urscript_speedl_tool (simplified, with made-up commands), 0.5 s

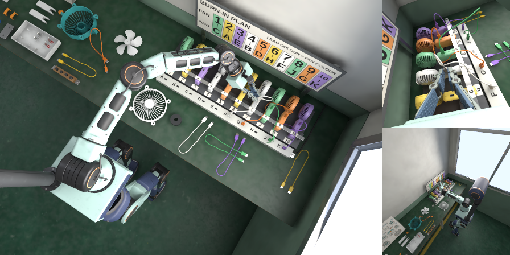R 270 1126 375, 57 75 -33, -52 2 -85, 11. Base. Camera 1232, -1 98 20, 100 1 0

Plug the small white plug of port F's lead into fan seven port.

speedl(in_tool([-0.017, 0.000, 0.019, 0.00, 0.00, 0.00]), a=5)
rq_move(255)
set_base([0.000, 0.000, 0.000])
